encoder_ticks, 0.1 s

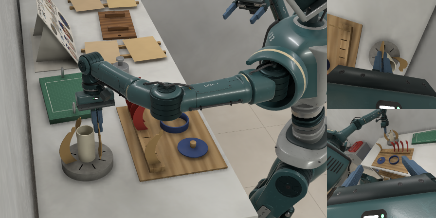R joints 19 35 22 129 -67 97 -15, 330 -193 347, 14 93 -34, 96 -21 -19, 110. L joints 88 53 -90 69 -97 101 154, 506 436 173, -19 16 -97, 66 75 0, 3. Torso joints 466. Base. Camera -306 1463 1161, 40 -71 -57, -86 -51 3
2262,2441,2295,3519,1288,3149,1882,110,3047,2654,1029,2834,948,3200,3801,3,466,0,0,2048

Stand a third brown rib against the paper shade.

2262,2441,2295,3519,1288,3149,1882,110,3036,2637,1033,2747,950,3194,3853,0,466,0,0,2048
